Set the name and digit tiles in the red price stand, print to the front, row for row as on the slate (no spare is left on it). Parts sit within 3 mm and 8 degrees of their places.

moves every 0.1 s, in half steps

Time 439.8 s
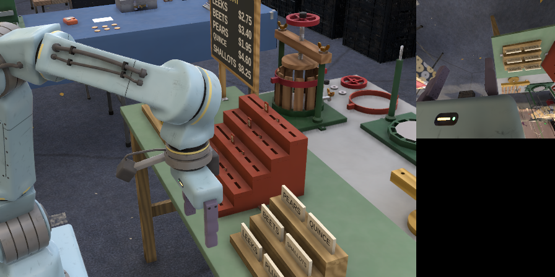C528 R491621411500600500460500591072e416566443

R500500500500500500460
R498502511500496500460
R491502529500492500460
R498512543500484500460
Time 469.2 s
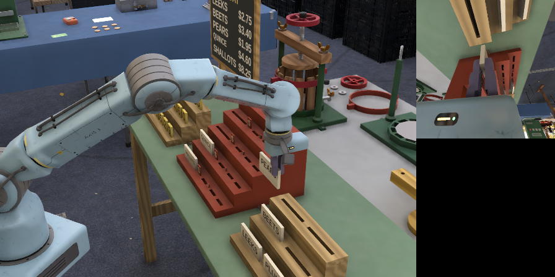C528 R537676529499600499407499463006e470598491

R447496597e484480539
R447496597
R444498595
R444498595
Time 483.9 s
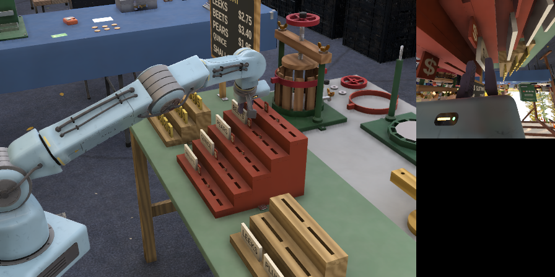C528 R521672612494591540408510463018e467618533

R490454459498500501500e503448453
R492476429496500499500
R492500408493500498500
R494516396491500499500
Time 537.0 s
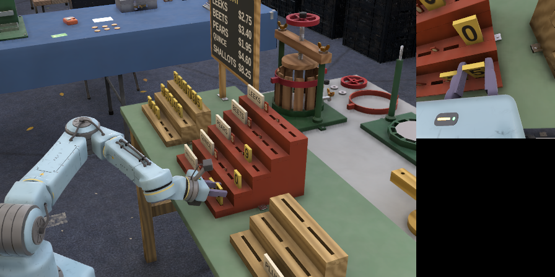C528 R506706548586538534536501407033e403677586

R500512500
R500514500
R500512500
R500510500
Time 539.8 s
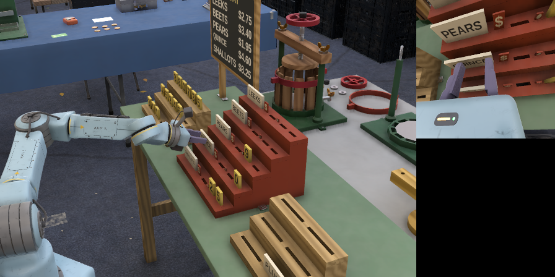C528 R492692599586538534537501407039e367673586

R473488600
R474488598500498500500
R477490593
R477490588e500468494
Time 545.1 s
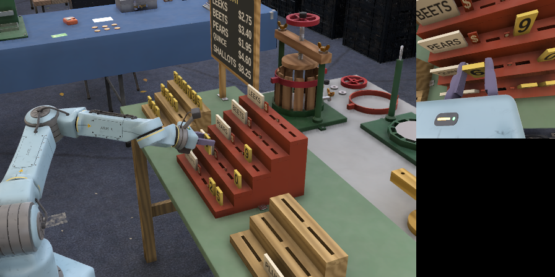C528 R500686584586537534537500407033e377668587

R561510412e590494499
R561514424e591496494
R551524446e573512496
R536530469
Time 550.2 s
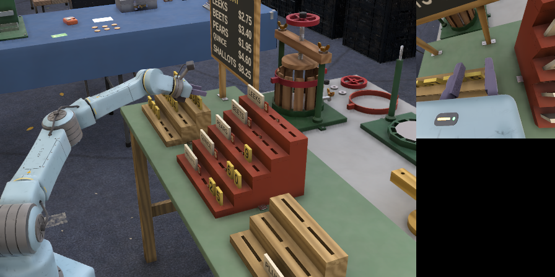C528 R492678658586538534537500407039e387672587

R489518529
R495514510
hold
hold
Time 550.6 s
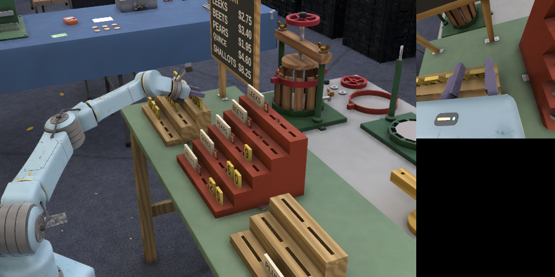C528 R490681660586538534537500407039e389675587

hold
R502516499499500498500
R504532499
R503538501
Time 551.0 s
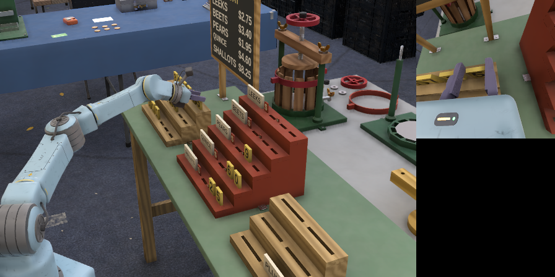C528 R491685660586537534537499407039e388677588

R499530503
R499520503
hold
hold
R500500500500500500461
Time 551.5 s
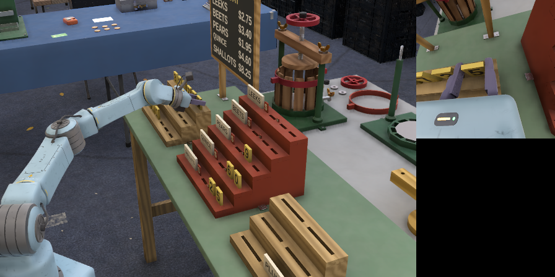C528 R491689661586537534537499407039e388680588

hold
hold
hold
hold
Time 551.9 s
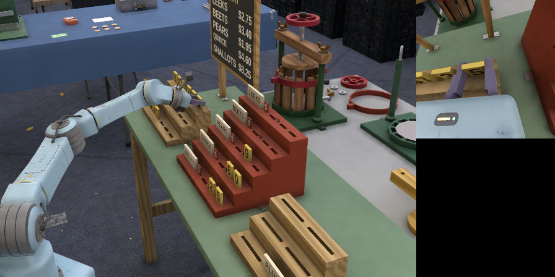C528 R491689661586537534537499407033e388680588

hold
hold
hold
R500480500
R499462496
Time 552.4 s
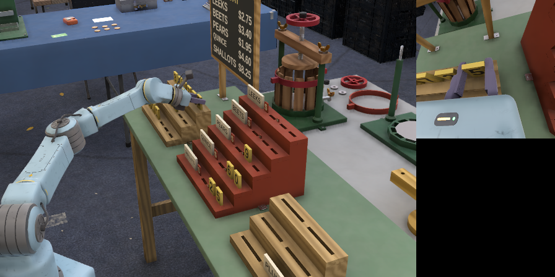C528 R491687661586537534537499407033e388679588

R495452480
R493456462
R494468434e446466497
R499488410
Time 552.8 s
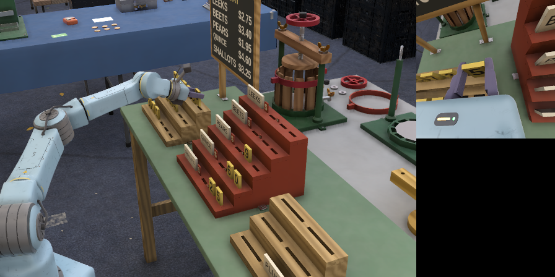C528 R490678652586537535538500407033e381671587

R509498396
R519498394
R529498393e487448487
R530498397e497470492
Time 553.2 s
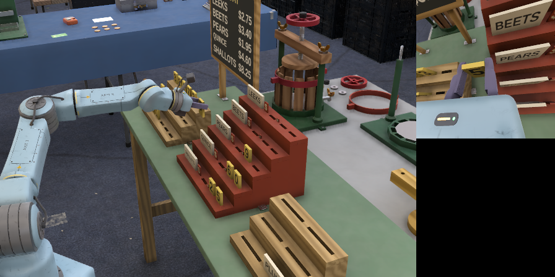C528 R493677630586537535538500407033e373659585

R532498396e505484496
R531494400e513496500
R533496400e520502502
R533496400e526498502
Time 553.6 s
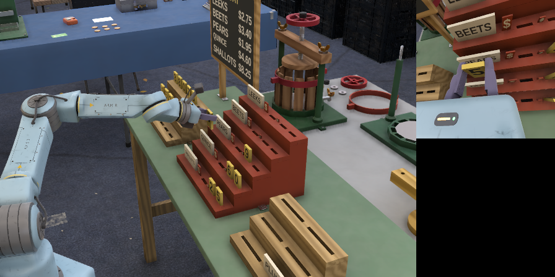C528 R501676605586537535538500407033e375658584

R533496398e534496501
R533496398499502503500e542490498
R535498399
R539498398
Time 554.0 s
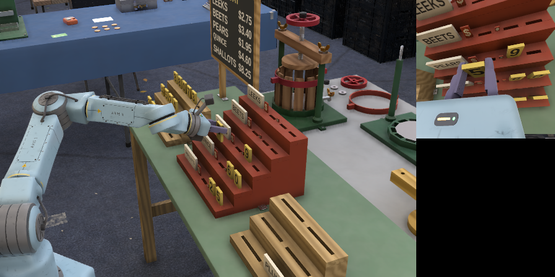C528 R508675585586538534537499407033e384656584

R546502406
R556506411e585490488
R571510423e596498484
R579512435e600502478
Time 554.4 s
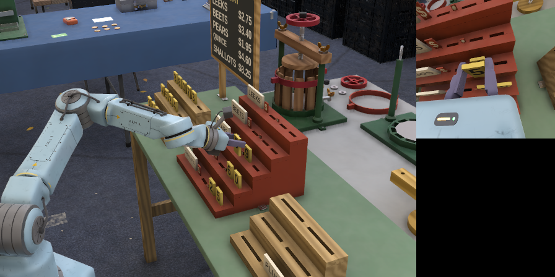C528 R520677566586538534537500407033e402653581

R573520454
R554528473
R530524490
R511518496
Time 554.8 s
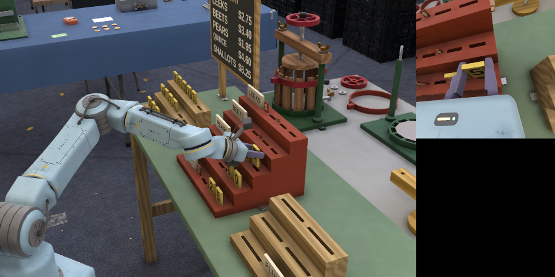C528 R533682559586538534537500407033e416656578

hold
hold
hold
R500502500
R500506500501500497500
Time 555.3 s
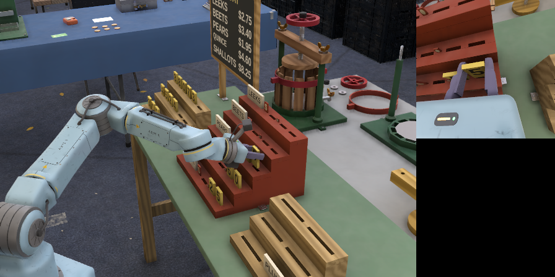C528 R532683559586538534537500407033e416657578

R500510500
R500512500501498497500
R500512500
R500512500
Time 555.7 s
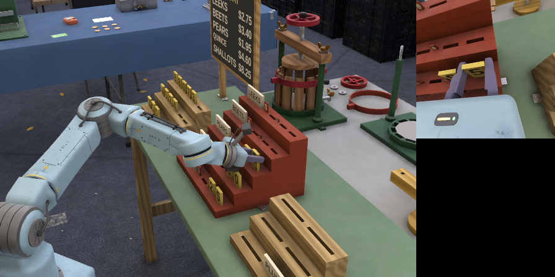C528 R532685559586536535538500407033e417659579

R500510500
R500512500
R500512500
R500512500
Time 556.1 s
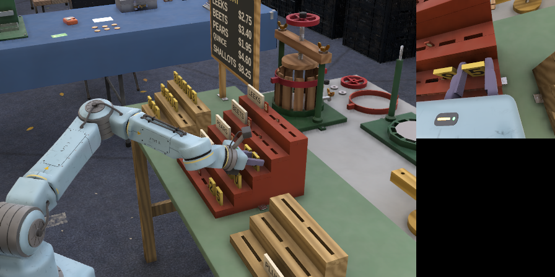C528 R532688559586536535538500407033e417661579

R500510500
R500506500
hold
hold
R500500500500500500500
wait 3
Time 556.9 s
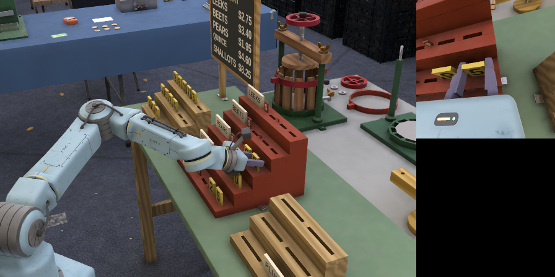C528 R532688559586536535538500407033e417661579

R500500500500500500510
R500500500500500500507
hold
hold
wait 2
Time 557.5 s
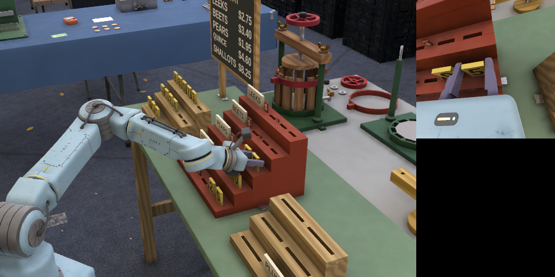C528 R532688559586536535538500407040e417661579

R501474497498500501500
R500448500
R494440513
R485452535502500499500
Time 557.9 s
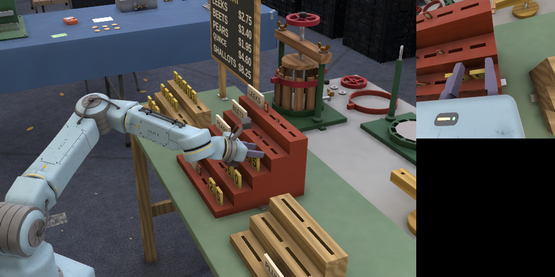C528 R532680560586536535538499407040e415655578

R471472563501500497500
R459494584502500495500e431526528
R452506595502500493500e424540530
R450508593502500493500e424540526
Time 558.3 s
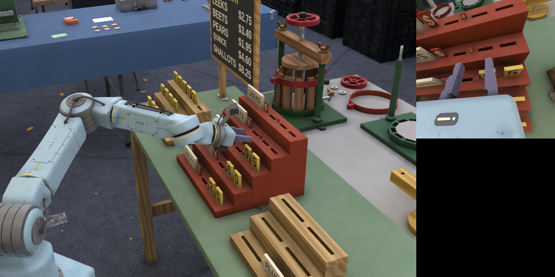C528 R525677573587534536538500407040e402658583

R448506594502500493500
R450508593502500495500
R449508592502500495500
R450508589504500492500
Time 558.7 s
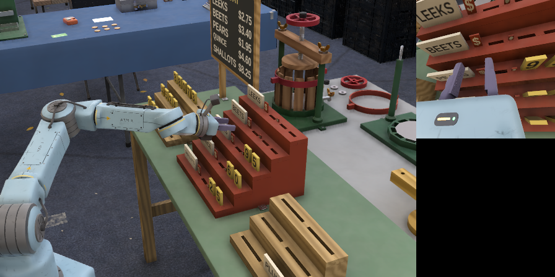C528 R514678594589529536538500407040e386664586

R449510592504500492500
R448510594502500493500
R449508592502500493500
R449510592504500492500
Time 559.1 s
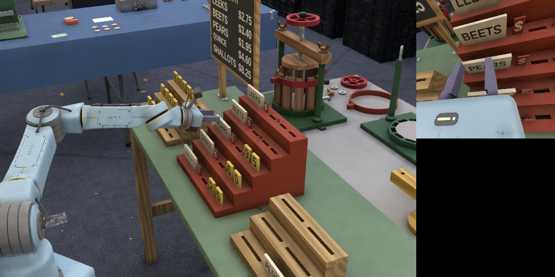C528 R503680614590524536538499407040e375668587

R449510592504500492500
R449508592502500493500
R449508592502500493500
R449508592502500493500
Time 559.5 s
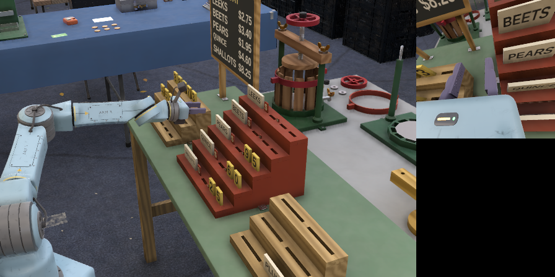C528 R490682636591517537537499407040e369666586

R449508592502500495500
R449506592504500494500
R451508591504500494500
R453512592502500493500
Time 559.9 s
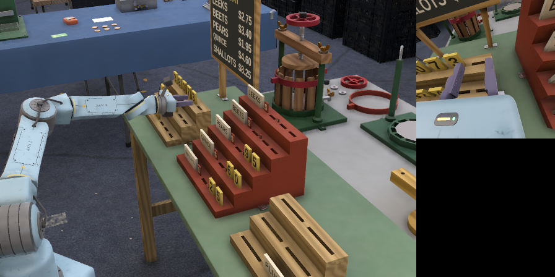C528 R479684656592512537537500407040e372661585

R455514591502500493500
R458518588
R467520575501498497500
R473522558501498497500
